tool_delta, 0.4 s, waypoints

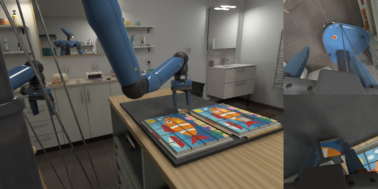R 191 261 780, 2 100 -10, 100 -2 5, 56. L -506 261 752, 0 100 0, 97 0 -25, 94. Base. Camera 1172, -1 25 97, 100 6 0

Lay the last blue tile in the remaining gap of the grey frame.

R503500516502499499500 L500500500 B500500500
